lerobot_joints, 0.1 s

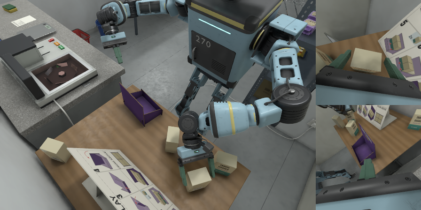R joints 72 63 -44 108 -76 67 -30, 496 -240 1093, 27 69 -67, 92 -40 -4, 0. L joints 109 34 -113 85 -129 90 119, 609 348 974, 36 65 -67, 88 -48 -1, 97. Torso joints 480. Base. Camera 864 370 1644, -45 -42 -79, -72 70 3
{"right_j1.pos": 71.6, "right_j2.pos": 62.5, "right_j3.pos": -43.7, "right_j4.pos": 107.7, "right_j5.pos": -75.7, "right_j6.pos": 66.9, "right_j7.pos": -29.6, "right_grip.pos": 0, "left_j1.pos": 108.9, "left_j2.pos": 33.7, "left_j3.pos": -112.9, "left_j4.pos": 84.8, "left_j5.pos": -129.4, "left_j6.pos": 90.4, "left_j7.pos": 119.1, "left_grip.pos": 89, "t1.pos": 479.7, "forward.pos": 0.0, "left.pos": 0.0, "turn_left.pos": 0.0}

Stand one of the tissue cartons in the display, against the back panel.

{"right_j1.pos": 71.6, "right_j2.pos": 62.5, "right_j3.pos": -43.7, "right_j4.pos": 107.7, "right_j5.pos": -75.7, "right_j6.pos": 66.9, "right_j7.pos": -29.6, "right_grip.pos": 0, "left_j1.pos": 108.8, "left_j2.pos": 33.8, "left_j3.pos": -112.9, "left_j4.pos": 85.0, "left_j5.pos": -129.5, "left_j6.pos": 90.4, "left_j7.pos": 119.3, "left_grip.pos": 66, "t1.pos": 479.7, "forward.pos": 0.0, "left.pos": 0.0, "turn_left.pos": 0.0}
